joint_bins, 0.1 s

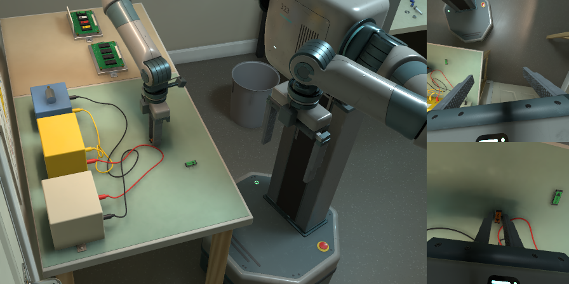R joints 89 42 -121 125 -111 65 -77, 452 -203 819, 0 0 -100, 25 97 0, 26. L joints 118 60 -94 129 -67 97 -110, 433 292 1157, 0 0 -100, 0 100 0, 128. Torso joints 739. Base. Camera 1122 790 1990, -49 -52 -70, -79 61 9

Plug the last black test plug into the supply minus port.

130 129 129 129 130 129 128 52 128 128 128 128 128 128 128 255 128 128 128 128
